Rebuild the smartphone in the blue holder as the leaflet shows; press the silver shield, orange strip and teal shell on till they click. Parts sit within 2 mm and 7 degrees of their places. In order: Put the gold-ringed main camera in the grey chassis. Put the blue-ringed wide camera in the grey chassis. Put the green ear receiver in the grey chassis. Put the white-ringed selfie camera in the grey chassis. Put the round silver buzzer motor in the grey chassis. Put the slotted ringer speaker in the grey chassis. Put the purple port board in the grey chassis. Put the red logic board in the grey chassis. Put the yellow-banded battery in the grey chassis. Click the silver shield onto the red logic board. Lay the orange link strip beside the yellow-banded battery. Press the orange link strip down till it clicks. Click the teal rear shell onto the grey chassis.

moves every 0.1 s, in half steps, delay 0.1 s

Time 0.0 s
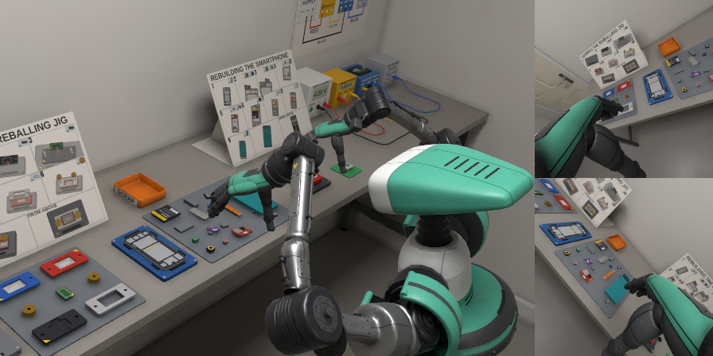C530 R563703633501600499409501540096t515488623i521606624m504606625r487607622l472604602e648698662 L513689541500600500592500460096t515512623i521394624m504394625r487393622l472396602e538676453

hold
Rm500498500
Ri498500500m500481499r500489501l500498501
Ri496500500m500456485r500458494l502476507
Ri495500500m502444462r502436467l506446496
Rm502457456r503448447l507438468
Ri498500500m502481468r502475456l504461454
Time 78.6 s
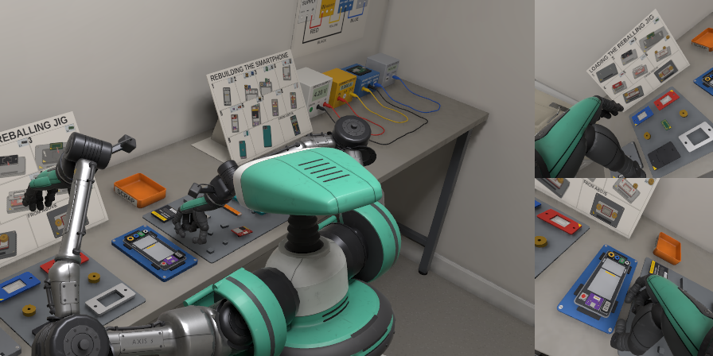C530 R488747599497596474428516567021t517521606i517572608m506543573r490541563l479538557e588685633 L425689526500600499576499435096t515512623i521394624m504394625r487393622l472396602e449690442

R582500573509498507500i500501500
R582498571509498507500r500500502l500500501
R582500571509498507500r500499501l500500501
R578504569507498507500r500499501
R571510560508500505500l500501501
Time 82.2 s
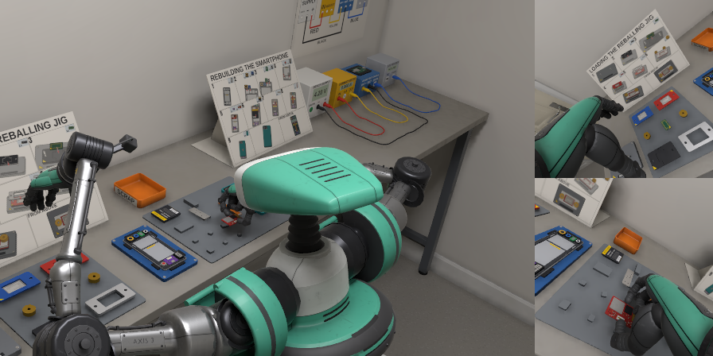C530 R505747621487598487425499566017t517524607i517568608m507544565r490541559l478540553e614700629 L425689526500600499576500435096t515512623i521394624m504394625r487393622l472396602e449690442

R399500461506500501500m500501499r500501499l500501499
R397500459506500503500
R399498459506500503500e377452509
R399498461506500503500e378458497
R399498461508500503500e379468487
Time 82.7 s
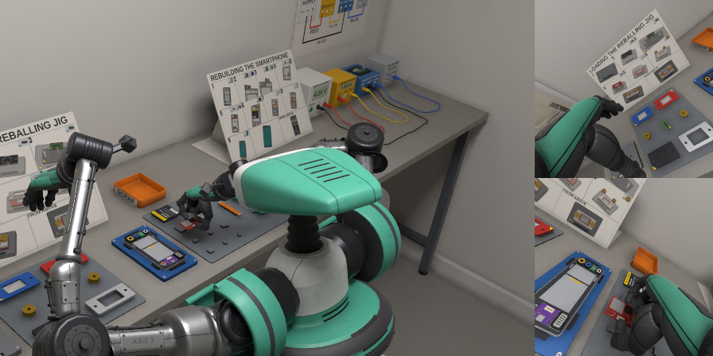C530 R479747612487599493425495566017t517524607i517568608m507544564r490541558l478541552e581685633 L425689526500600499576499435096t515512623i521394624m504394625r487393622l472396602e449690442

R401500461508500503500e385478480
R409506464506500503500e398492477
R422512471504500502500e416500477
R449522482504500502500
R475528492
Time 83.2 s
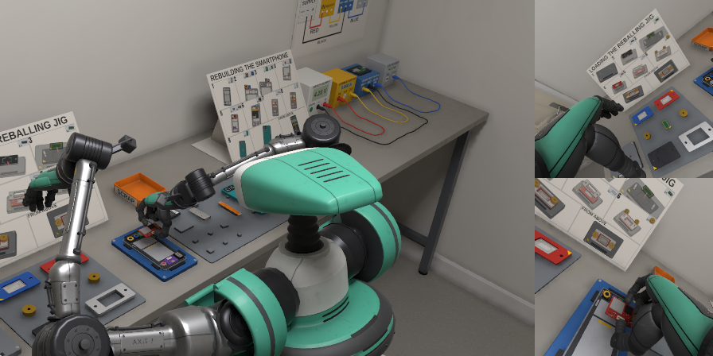C530 R457750603486599498425491566017t517524607i517568608m507544564r490541558l478541552e556683627 L425689526500600499576499435096t515512623i521394624m504394625r487393622l472396602e449690442

R492524499
R500516502
R502508500
hold
hold
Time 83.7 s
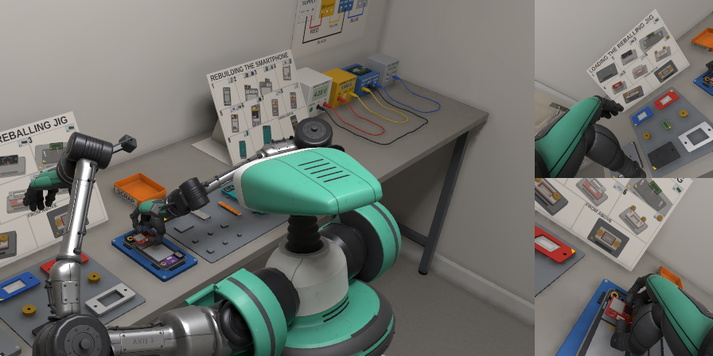C530 R456754603485599498425490566017t517524607i517568608m507544564r490541558l478541552e554685627 L425689526500600499576499435096t515512623i521394624m504394625r487393622l472396602e449690442

hold
R502500500498500504500
R502502500497498506500
R502508500497498506500
R500512500
R500510500
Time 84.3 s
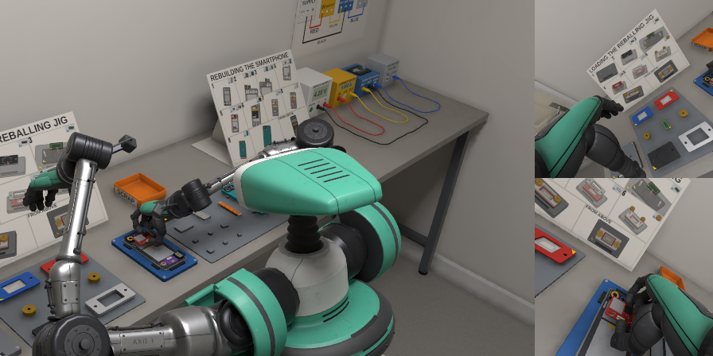C530 R456755603482598496425489565017t517524607i517568608m507544564r490541558l478541552e555687628 L425689526500600499576499435096t515512623i521394624m504394625r487393622l472396602e449690442

R500508500
R502504498
R504502500
R504500500
R504500500
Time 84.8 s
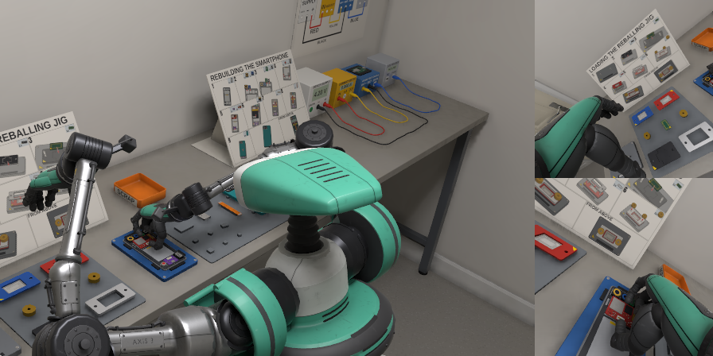C530 R456757603482598496425488565017t517524607i517568608m507544564r490541558l478541552e556687629 L425689526500600499576499435096t515512623i521394624m504394625r487393622l472396602e449690442

hold
R500500500t499502499i501496498r500501500
Rt499501500i500499500
Rt500499500i500501500r500499500
Rt500498500i500502500r500499500
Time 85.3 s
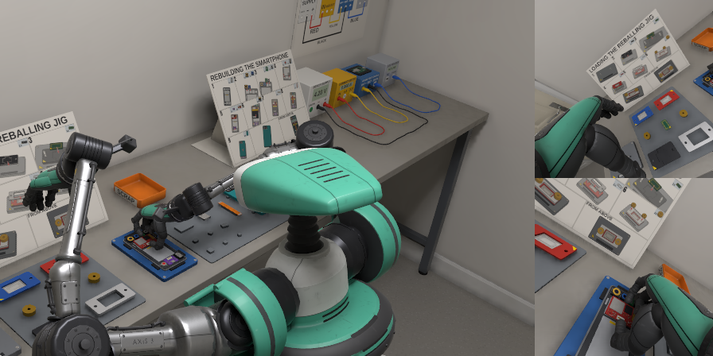C530 R457757603482598496425489565018t517524607i517569608m507544564r490542558l478541552e556687629 L425689526500600499576499435096t515512623i521394624m504394625r487393622l472396602e449690442

Rt500497500i500503500
Rt500497500
Rt500497500
hold
Ri499501500m500500502r500500502l500499501
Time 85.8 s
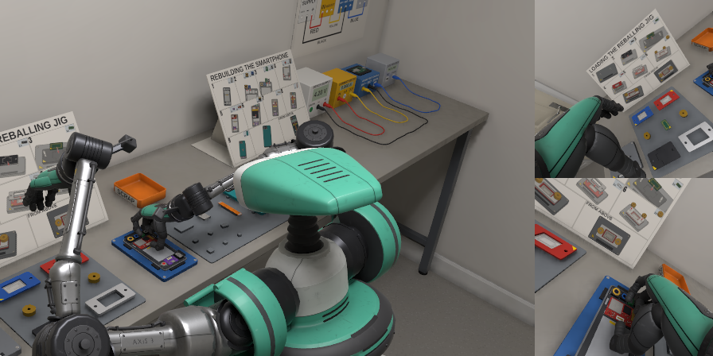C530 R457757603482598496425489565023t517520606i517571608m507544564r490541558l478541552e556687629 L425689526500600499576499435096t515512623i521394624m504394625r487393622l472396602e449690442

Rt499501500m500499505r500498503
Rm500499507r500499506l501497503
Rm500499507l501499506
hold
Rm500500503r500500502
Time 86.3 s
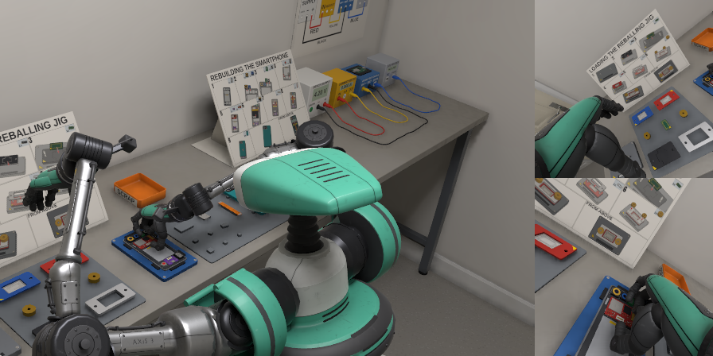C530 R457757603482598496425489565022t516521606i516572608m507543573r490540564l479539558e556687629 L425689526500600499576499435096t515512623i521394624m504394625r487393622l472396602e449690442

R500494500r500500502l500500502
R500488500
R502474500e506486499
R502460500e508478495
R502454500e510476495
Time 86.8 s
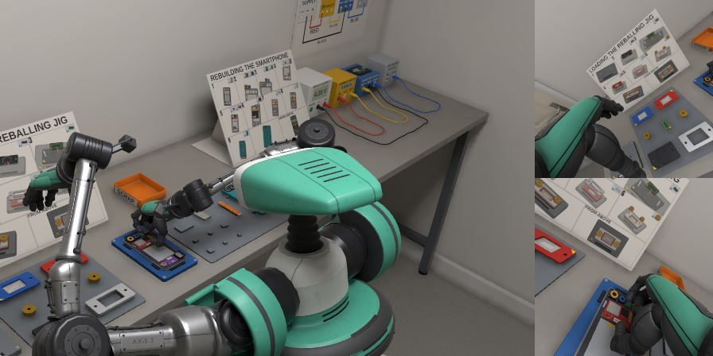C530 R457752603482598496425488565022t516521606i516572608m507543574r490540566l479539560e557684628 L425689526500600499576499435096t515512623i521394624m504394625r487393622l472396602e449690442

R500458500e508484497
R500466500e506486497
R500480500
hold
hold
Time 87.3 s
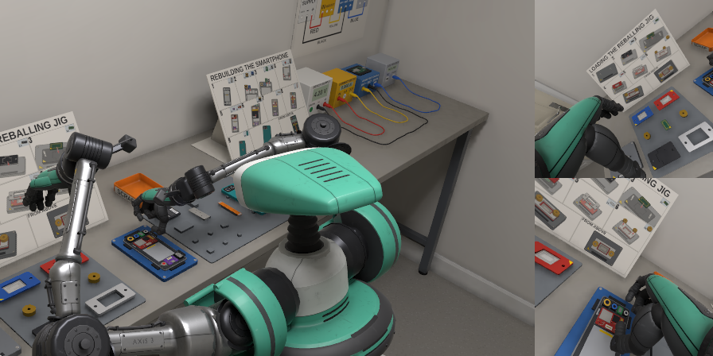C530 R457745603482598496425488565022t516521606i516572608m507543574r490540566l479539560e558682628 L425689526500600499576499435096t515512623i521394624m504394625r487393622l472396602e449690442

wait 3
Rt501498504i500504505m499500504
Rt501490513i501514514m499505523
Rt501478517i503525516m498522542
Rt500471512i504527510m499555545
Rt500476504i505515503m500552528
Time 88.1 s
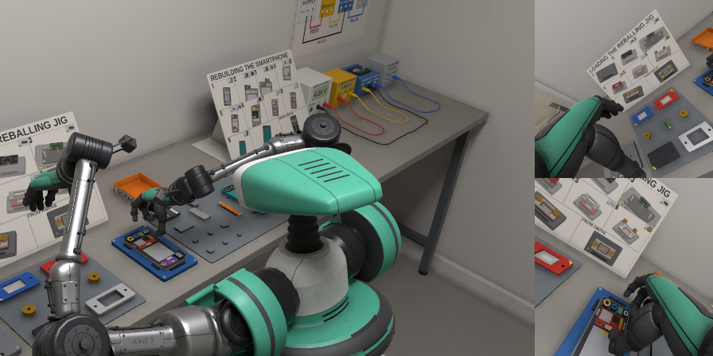C530 R457745603482598496425489565078t517496624i519602625m504577623r490540566l479539560e558682628 L425689526500600499576499435096t515512623i521394624m504394625r487393622l472396602e449690442

Rt498487499i505507499m503541509
Rt498495499i504503499m502519500
hold
hold
hold
